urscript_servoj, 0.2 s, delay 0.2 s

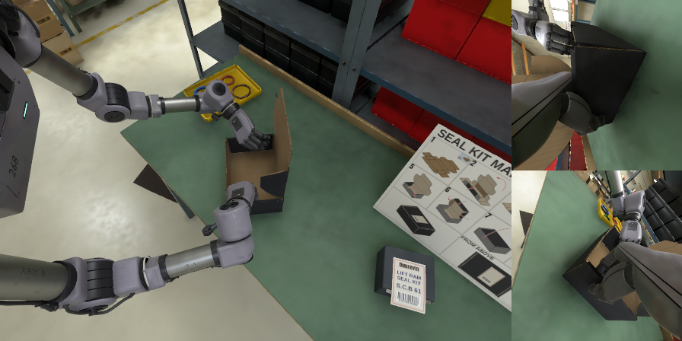R joints 0 -5 90 -145 78 85, 415 -32 59, 22 4 -97, 6 100 5, 3, tips 16 38 123, 21 56 125, 5 55 124, -11 54 121, -29 52 109. L joints 9 14 61 -100 60 26, 532 188 40, 71 -18 -68, 20 98 -5, 9, tips 15 -35 123, 21 -58 125, 5 -60 124, -12 -58 122, -30 -58 109. Torso joints 617. Base. Camera 400 -399 841, 9 52 -85, 96 -27 -6
servoj([0.0007, -0.0838, 1.5688, -2.5223, 1.3545, 1.4835]) # right
rq_move(247) # right
set_thumb([0.016, 0.038, 0.123]) # right
set_index([0.021, 0.056, 0.125]) # right
set_middle([0.005, 0.055, 0.124]) # right
set_ring([-0.011, 0.054, 0.121]) # right
set_little([-0.029, 0.052, 0.109]) # right
servoj([0.1587, 0.2427, 1.0577, -1.7511, 1.0435, 0.4488]) # left
rq_move(230) # left
set_thumb([0.015, -0.035, 0.123]) # left
set_index([0.021, -0.058, 0.125]) # left
set_middle([0.005, -0.060, 0.124]) # left
set_ring([-0.012, -0.058, 0.122]) # left
set_little([-0.030, -0.058, 0.109]) # left
set_torso([0.617])
set_base([0.000, 0.000, 0.0000])

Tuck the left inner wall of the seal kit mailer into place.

servoj([-0.0044, -0.0855, 1.5510, -2.5235, 1.3427, 1.4730]) # right
rq_move(255) # right
set_thumb([0.021, 0.075, 0.102]) # right
set_index([0.019, 0.034, 0.114]) # right
set_middle([0.005, 0.046, 0.119]) # right
set_ring([-0.011, 0.050, 0.119]) # right
set_little([-0.029, 0.051, 0.109]) # right
servoj([0.1681, 0.2462, 1.0183, -1.6941, 1.0674, 0.4308]) # left
rq_move(255) # left
set_thumb([0.020, -0.071, 0.103]) # left
set_index([0.020, -0.041, 0.116]) # left
set_middle([0.005, -0.050, 0.120]) # left
set_ring([-0.012, -0.052, 0.119]) # left
set_little([-0.030, -0.056, 0.109]) # left
